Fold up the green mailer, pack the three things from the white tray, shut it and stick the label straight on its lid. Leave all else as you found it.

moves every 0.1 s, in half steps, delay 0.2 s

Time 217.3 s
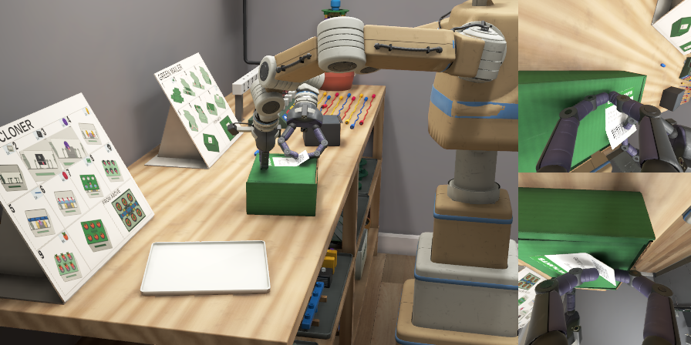C516 R524624706490578438599503489016t500484631i500517632e574569780 L500623693496582557495442582000t500513644i500499643e539541614

Ri500496498
hold
hold
Ri500497499
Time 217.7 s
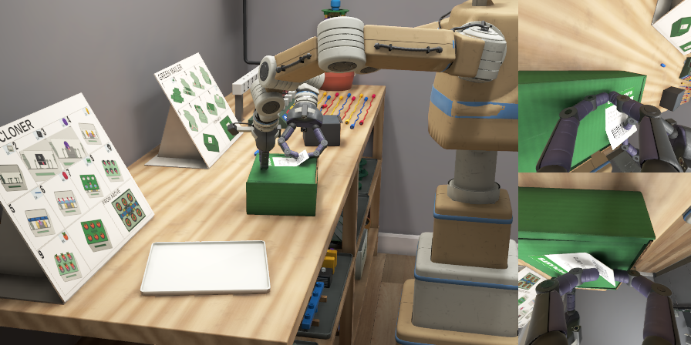C516 R524624705490578438599503489014t500485631i500516631e574569780 L500623693496582557495442582000t500513644i500499643e539541614

Ri500497499
Rt500500499
hold
hold
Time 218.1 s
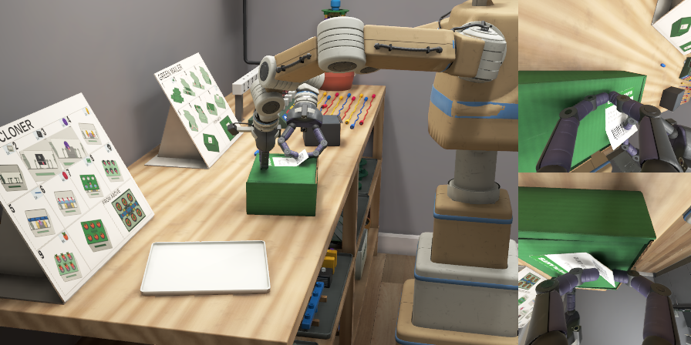C516 R524624705490578438599503489013t500485630i500514630e574569780 L500623693496582557495442582000t500513644i500499643e539541614

hold
hold
hold
Rt500500501
hold
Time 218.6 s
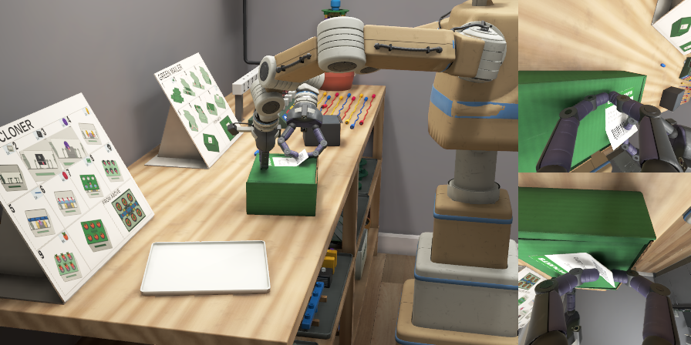C516 R524624705490578438599503489012t500485630i500514630e574569780 L500623693496582557495442582000t500513644i500499643e539541614

Ri500499500
hold
hold
Ri500499500
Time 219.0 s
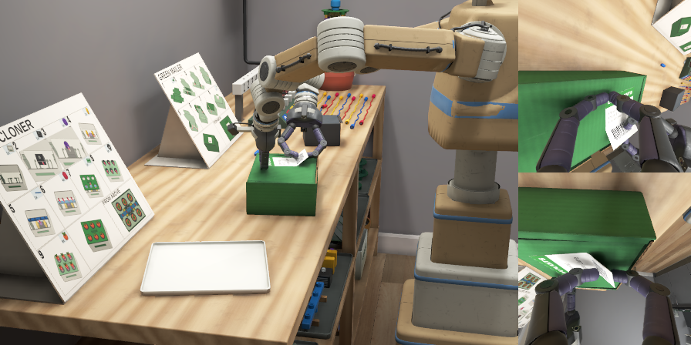C516 R524624705490578438599503489012t500485630i500514630e574569780 L500623693496582557495442582000t500513644i500499643e539541614

Ri500500499
Rt500501500i500500499
Ri500501500
hold
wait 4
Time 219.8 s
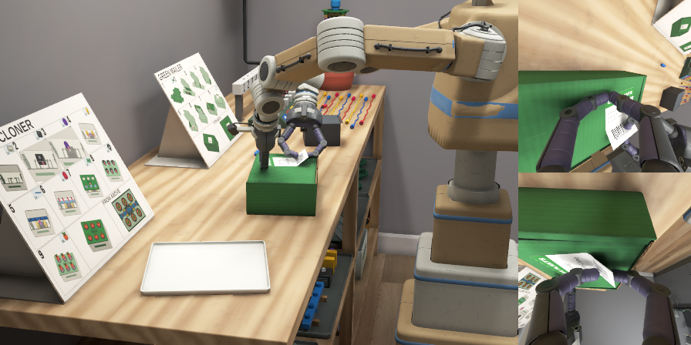C516 R524624706490578438599503489013t500485630i500514630e574569780 L500623693496582557495442582000t500513644i500499643e539541614

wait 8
Rt500500499
hold
hold
hold
hold
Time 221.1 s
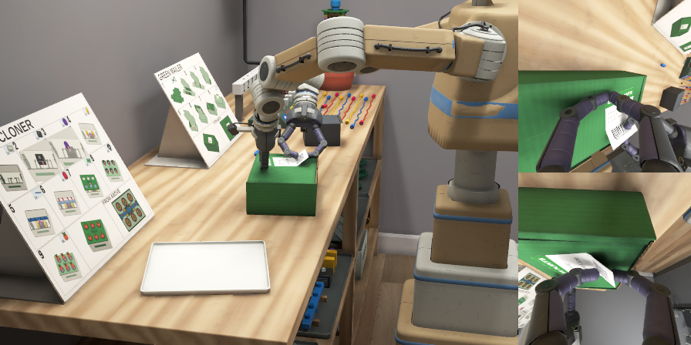C516 R524624706490578438599503489013t500485630i500514630e574569780 L500623693496582557495442582000t500513644i500499643e539541614

hold
Rt500500501i500501501
hold
hold
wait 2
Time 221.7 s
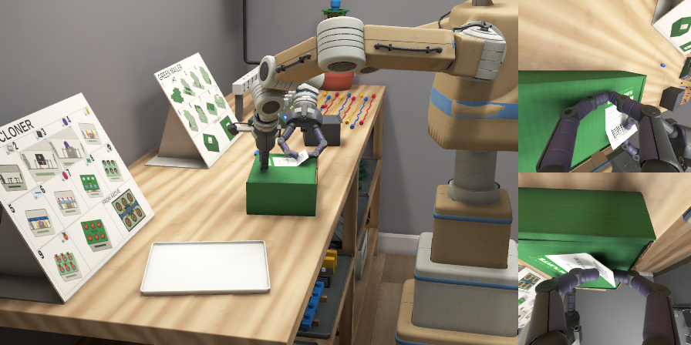C516 R524624706490578438599503489013t500485630i500515631e574569780 L500623693496582557495443582000t500513644i500499643e539541614

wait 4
Ri500500499
hold
hold
Rt500501499
hold
hold
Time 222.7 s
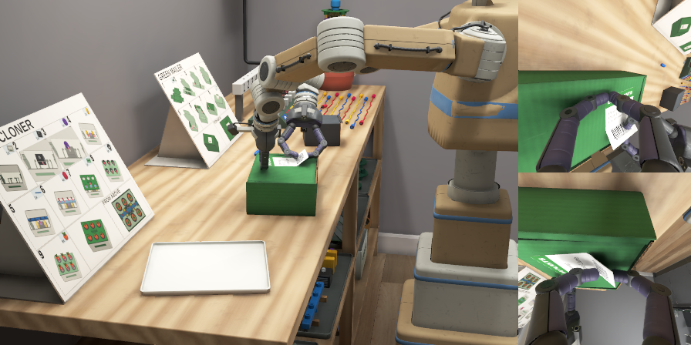C516 R524624705490578438599503489013t500485630i500515630e574569780 L500623693496582557495442582000t500513644i500499643e539541614

hold
hold
hold
Ri500500501
hold
hold
hold
Rt500500501
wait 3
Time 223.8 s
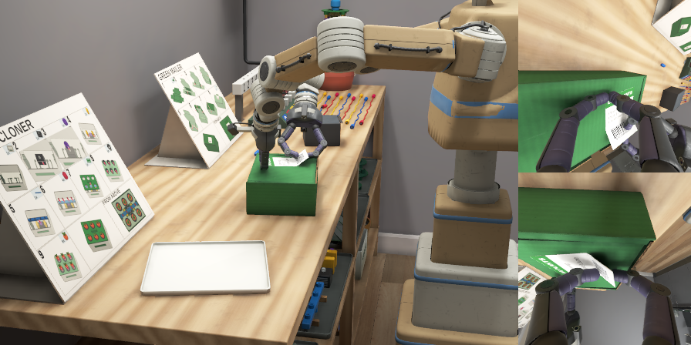C516 R524624706490578438599503489013t500485630i500515631e574569780 L500623693496582557495442582000t500513644i500499643e539541614

Ri500500499
hold
hold
Rt500499500
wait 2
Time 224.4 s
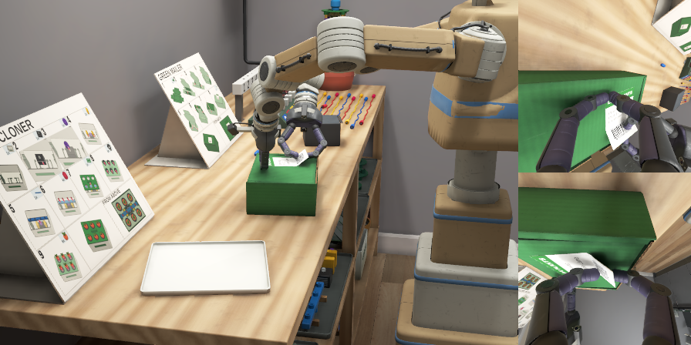C516 R524624706490578438599503489013t500485630i500515631e574569780 L500623693496582557495442582000t500513644i500499643e539541614

hold
hold
Rt500501500
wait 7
Rt500501499i500500501
hold
hold
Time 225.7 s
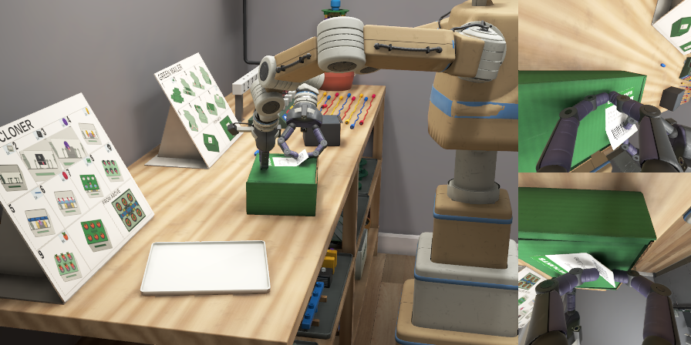C516 R524624705490578438599503489013t500485630i500515630e574569780 L500623693496582557495442582000t500513644i500499643e539541614

hold
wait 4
Ri500499499
hold
hold
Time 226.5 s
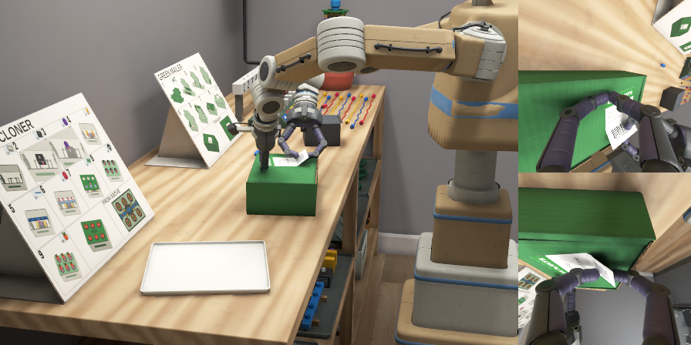C516 R524624706490578438599503489013t500485630i500515631e574569780 L500623693496582557495442582000t500513644i500499643e539541614

Rt500500501
hold
hold
hold
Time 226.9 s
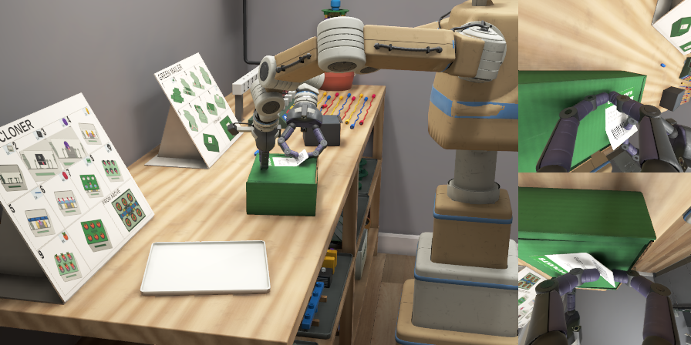C516 R524624705490578438599503489012t500485630i500514630e574569780 L500623693496582557495442582000t500513644i500499643e539541614

hold
hold
Rt500499500
Ri500501500
Ri500501500
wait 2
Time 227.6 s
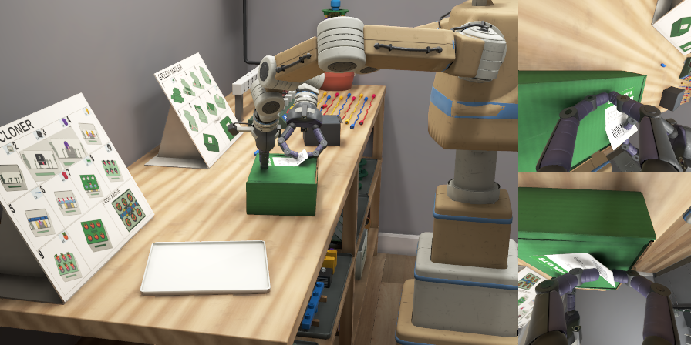C516 R524624705490578438599503489013t500485630i500514630e574569780 L500623693496582557495442582000t500513644i500500643e539541614

Rt500501500i500499500
hold
hold
hold
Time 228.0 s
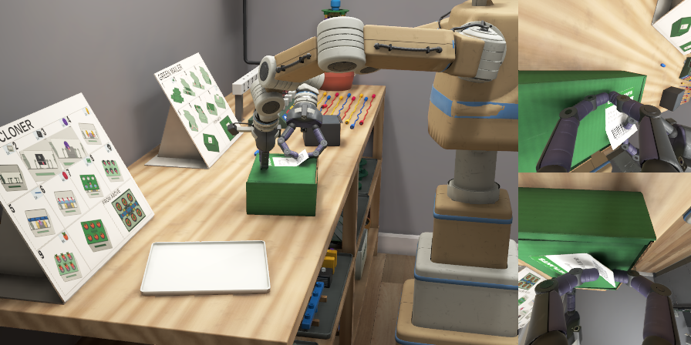C516 R524625705490578438599503489013t500485630i500515631e574570780 L500623693496582557495442582000t500513644i500499643e539541614

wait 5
Ri500501500
Ri500501500
R503496501495496511500 L503502501
R503490498485490527500t500500499 L505494504500498500500
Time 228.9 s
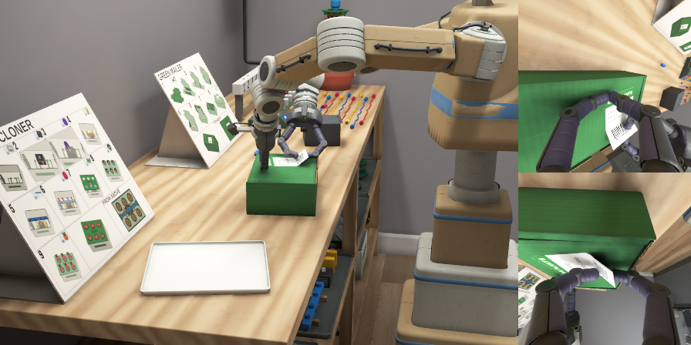C516 R524624706490578438599503489013t500485630i500515631e574569780 L500623693496582557495442582000t500513644i500500643e539541614

R503486498483486543500t500499500 L503488505
R500482500492484552500 L504484502t500497499i500498500
R499482498498484554500 L504482502t500491497i500509496
R496484498499486552500 L503482501t500487495i500516492
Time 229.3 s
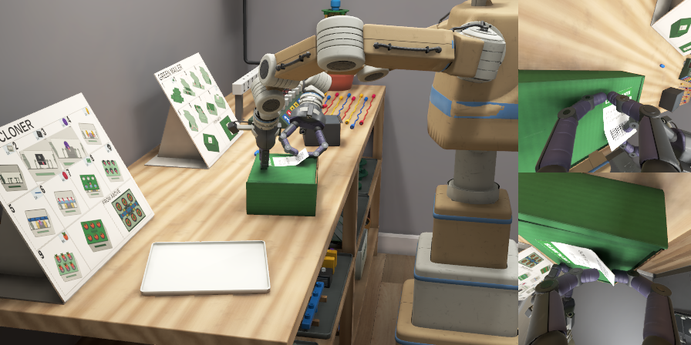C516 R524623705478569431597526496014t500485630i500515630e579576787 L500622693496582557494443582000t500511644i500495644e539540614

R499488498499490542500t500505500 L507484493t500506502i500494503
R503492501499496527500 L513486477t500506502
R507498500499500513500t500505500 L519486460i500494503
R507502500499500506500t500504500 L527488450t500502501i500498501
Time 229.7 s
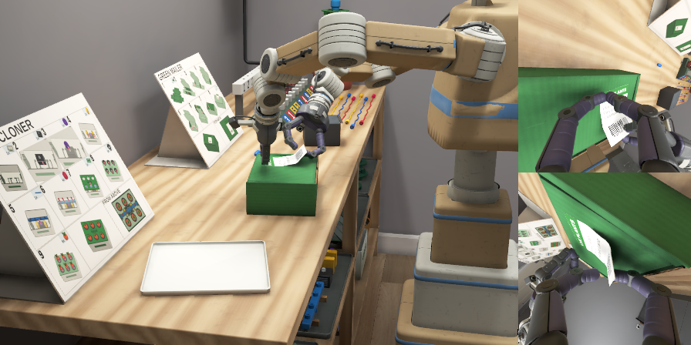C516 R522619704463559428582557504012t500487630i500515630e585582795 L501619692496582557494442582000t500511644i500495645e539538613

R507502500t500503500 L529494446i500501501
R507500500t500503500 L530506448t500500501i500502500
Rt500503500 L526518460t500502500i500500499
R503498501t500503500 L515524480t500496498i500508496
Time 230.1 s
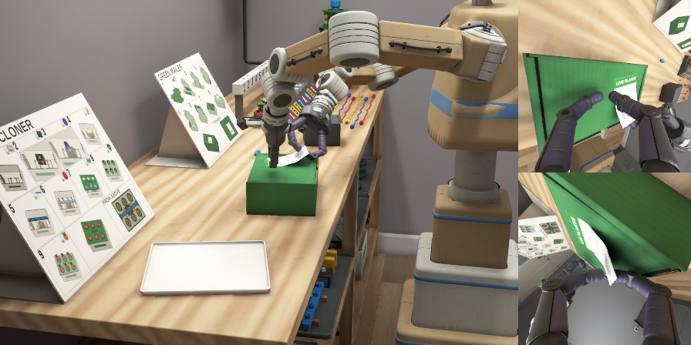C516 R523620704460557428580560504007t500492630i500515630e587585797 L506618681495582557494442581007t500514646i500491647e543537602

Rt500500499i500497499 L505522494t500497500i500503500
Rt500501497i500493496 L503518501t500498501
Rt500504496i500489494 L503510501t500499501
Ri500490495 Lt500496500
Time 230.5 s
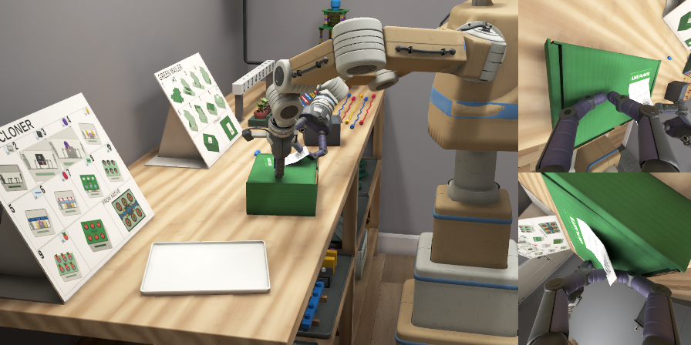C516 R523620704461557428580560504003t500494629i500514630e587585797 L509623677496582557494442582000t500512645i500497645e545539598

Rt500505498i500491496
Rt500506497 Lt500495500i500496502
Lt500494499
R501494502t500507496i500492496 L504506502t500495499
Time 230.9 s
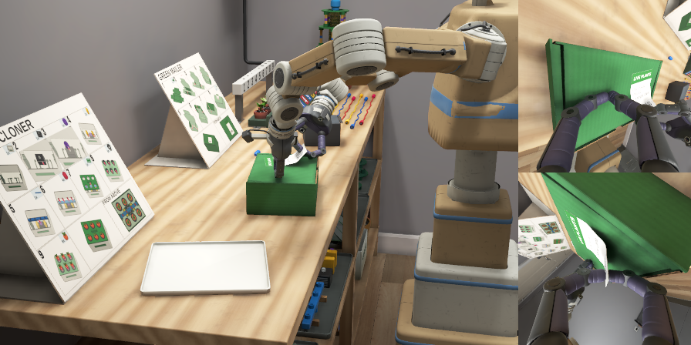C516 R523620704460557428580560504000t500495628i500509629e587585797 L509623676495582557494442582000t500512647i500499645e545540598

R497490502 L502508503t500495497i500501500
R489484502 L502510503
R482480502499500503500i500491496
R479476502 Lt500495498i500499500
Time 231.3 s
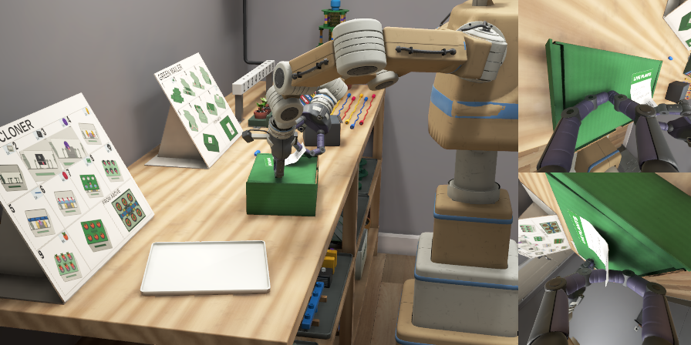C516 R523619704461557428580560504000t500496628i500509629e586584796 L509624676495582557494442582000t500511647i500500645e545540598

R478476500500500500500 Lt500495498
R478476500501502497500
R481474501499502496500 Lt500496498
R484472501499500496500 Li500498501
